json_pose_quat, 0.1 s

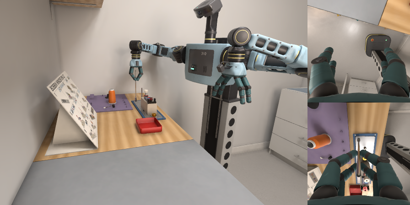R 349 -366 182, 0 0 -100, -97 24 0, 3, tips 18 -10 132, 19 10 132, -19 7 131, -19 -7 131. L 285 360 219, 0 0 -100, 0 -100 0, 112, tips 19 66 131, 19 -66 131, -19 -66 131, -19 66 131. Base. Camera 920 826 406, -49 -82 -29, -86 51 2
{"right": {"position": [0.349, -0.366, 0.182], "rotation": [0.001, -0.616, 0.788, 0.002], "gripper": 0.003, "thumb": [0.018, -0.010, 0.132], "index": [0.019, 0.010, 0.132], "middle": [-0.019, 0.007, 0.131], "ring": [-0.019, -0.007, 0.131]}, "left": {"position": [0.285, 0.360, 0.219], "rotation": [0.000, -1.000, 0.000, 0.001], "gripper": 0.112, "thumb": [0.019, 0.066, 0.131], "index": [0.019, -0.066, 0.131], "middle": [-0.019, -0.066, 0.131], "ring": [-0.019, 0.066, 0.131]}, "base": [0.000, 0.000, 0.000]}

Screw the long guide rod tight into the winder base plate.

{"right": {"position": [0.359, -0.372, 0.181], "rotation": [0.001, -0.362, 0.932, 0.001], "gripper": 0.000, "thumb": [0.018, -0.005, 0.130], "index": [0.019, 0.000, 0.129], "middle": [-0.019, 0.003, 0.129], "ring": [-0.019, -0.003, 0.129]}}
